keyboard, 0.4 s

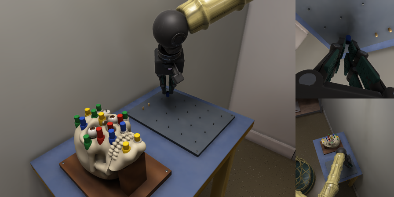R 50 346 616, 1 90 43, -100 0 2, 10. Camera 414, -3 54 84, 100 5 0

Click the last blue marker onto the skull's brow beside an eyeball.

> a47 r49 s68 x10
